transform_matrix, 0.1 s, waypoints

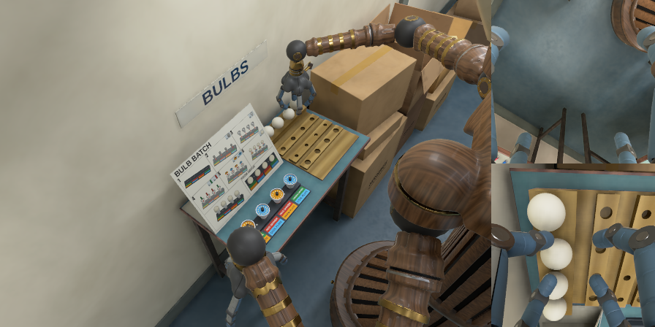R 772 -240 109, 0 1 -100, -74 67 1, 74, tips 0 -46 179, 47 0 179, 0 47 179, -47 0 179. L 319 538 260, 0 0 -100, 0 -100 0, 195, tips 0 110 179, 110 0 179, 0 -110 179, -110 0 179. Base. Camera 52 723 1219, 48 -40 -78, -74 -66 -11
right matrix: -0.669 -0.744 0.001 0.772 -0.744 0.668 0.010 -0.240 -0.008 0.006 -1.000 0.109; gripper: 0.074; thumb: 0.000 -0.046 0.179; index: 0.047 0.000 0.179; middle: 0.000 0.047 0.179; ring: -0.047 0.000 0.179
left matrix: 1.000 0.000 -0.002 0.319 0.000 -1.000 -0.002 0.538 -0.002 0.002 -1.000 0.260; gripper: 0.195; thumb: 0.000 0.110 0.179; index: 0.110 0.000 0.179; middle: 0.000 -0.110 0.179; ring: -0.110 0.000 0.179
base: 0.000 0.000 0.000

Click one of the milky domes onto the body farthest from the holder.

right matrix: -0.693 -0.721 -0.004 0.798 -0.721 0.693 -0.003 -0.271 0.005 0.001 -1.000 0.107; gripper: 0.073; thumb: 0.000 -0.047 0.179
left matrix: 1.000 0.000 -0.001 0.319 0.000 -1.000 -0.001 0.538 -0.001 0.001 -1.000 0.260
